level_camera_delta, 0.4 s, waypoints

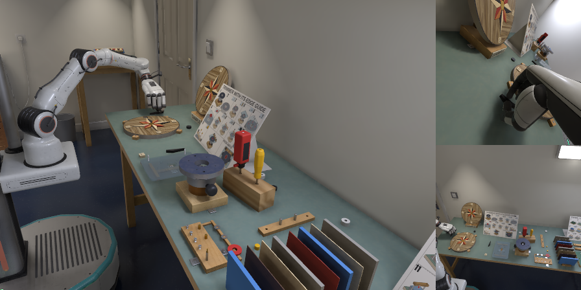R -320 595 1751, 6 100 -7, 61 -9 -79, 1, tips 25 49 155, 26 79 157, 9 62 100, -14 58 89, -30 57 81. Base. Camera 1434, 2 41 91, 100 -4 0

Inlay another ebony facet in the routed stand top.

R486472445500500500499t500503499i501497499m500500499r500500499l501500500 B500500500
